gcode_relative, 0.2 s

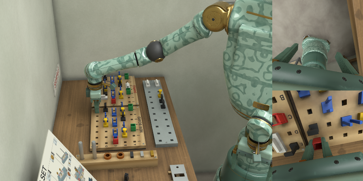R 243 -710 836, 0 0 -100, 81 59 0, 22. L 345 43 899, 0 0 -100, 0 -100 0, 110. Base. Camera 1315 165 1774, -73 -45 -52, -52 85 0

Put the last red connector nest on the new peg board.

T1 G91 G1 X0.0 Y0.0 Z0.0 A0.0 B0.0 C0.0 S36.7
